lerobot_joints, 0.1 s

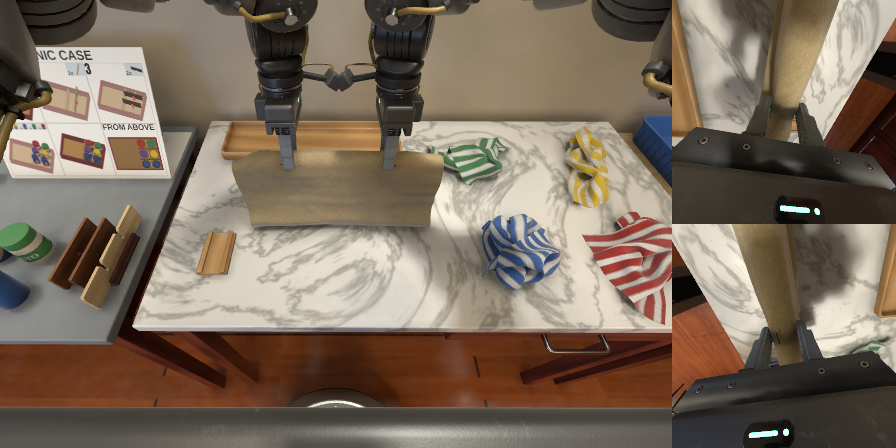R joints 114 4 -121 75 -71 40 -111, 560 -95 997, -17 0 -99, 99 0 -17, 34. L joints 113 2 -121 73 -72 40 67, 563 87 996, -17 0 -98, -98 1 17, 35. Torso joints 707. Base. Head 0 54. Camera 123 0 1392, 58 0 -81, 0 -100 0
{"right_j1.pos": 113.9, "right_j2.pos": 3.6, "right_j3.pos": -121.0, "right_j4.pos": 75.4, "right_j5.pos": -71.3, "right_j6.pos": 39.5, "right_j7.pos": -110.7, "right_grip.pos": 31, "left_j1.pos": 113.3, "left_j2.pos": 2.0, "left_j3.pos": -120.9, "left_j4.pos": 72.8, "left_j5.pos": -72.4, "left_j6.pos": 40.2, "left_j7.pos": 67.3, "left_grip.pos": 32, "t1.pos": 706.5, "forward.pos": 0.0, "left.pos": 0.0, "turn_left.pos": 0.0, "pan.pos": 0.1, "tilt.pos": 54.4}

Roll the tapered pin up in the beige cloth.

{"right_j1.pos": 114.2, "right_j2.pos": 3.6, "right_j3.pos": -120.8, "right_j4.pos": 75.3, "right_j5.pos": -71.2, "right_j6.pos": 39.0, "right_j7.pos": -110.1, "right_grip.pos": 26, "left_j1.pos": 113.7, "left_j2.pos": 1.8, "left_j3.pos": -120.9, "left_j4.pos": 72.6, "left_j5.pos": -72.3, "left_j6.pos": 39.7, "left_j7.pos": 67.4, "left_grip.pos": 26, "t1.pos": 706.7, "forward.pos": -0.1, "left.pos": 0.0, "turn_left.pos": 0.0, "pan.pos": 0.2, "tilt.pos": 54.4}
